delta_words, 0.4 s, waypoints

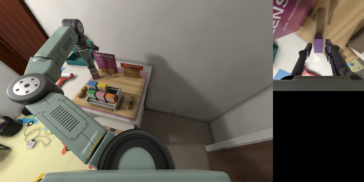R -311 397 530, 0 100 0, 45 0 -89, 41. Base. Camera 501, 0 78 63, 100 0 0

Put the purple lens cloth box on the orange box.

R down 11 B500500500
